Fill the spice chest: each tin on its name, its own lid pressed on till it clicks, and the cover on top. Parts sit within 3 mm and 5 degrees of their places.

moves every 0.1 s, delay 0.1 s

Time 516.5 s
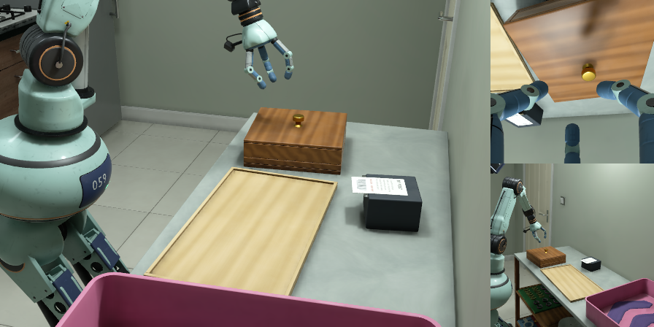C524 R517616633535592480579482559060t500462647i533519646m467519647e435507607

hold
hold
hold
hold
hold
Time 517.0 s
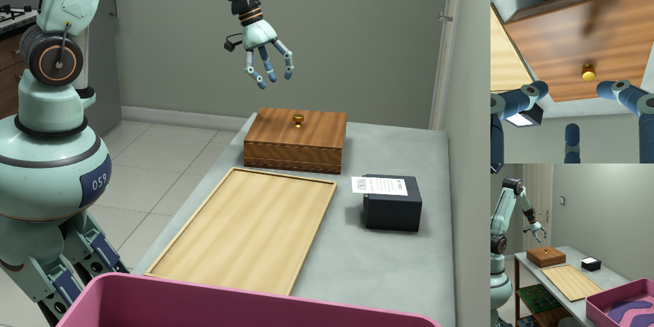C524 R517616633535592480579482559060t500462647i533519646m467519647e435507607

done
